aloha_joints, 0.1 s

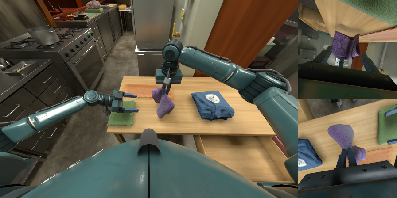R joints 77 25 -73 94 79 -102 66, 471 -85 988, -1 0 -100, 1 100 0, 8. L joints 41 51 -62 101 123 -37 -73, 449 74 926, 16 -92 -37, 99 17 1, 89. Torso joints 425. Base. Head 0 49. Camera 108 0 1350, 66 0 -75, 0 -100 0
[0.710, 0.899, -1.086, 1.771, 2.142, -0.647, -1.275, 0.81, 1.343, 0.443, -1.279, 1.637, 1.379, -1.776, 1.154, 0.07, 0.425, 0.000, 0.000, 0.000, 0.001, 0.851]

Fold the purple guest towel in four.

[0.657, 0.852, -1.044, 1.727, 2.201, -0.662, -1.356, 0.81, 1.343, 0.443, -1.279, 1.638, 1.379, -1.776, 1.156, 0.04, 0.425, 0.000, 0.000, 0.000, 0.002, 0.851]
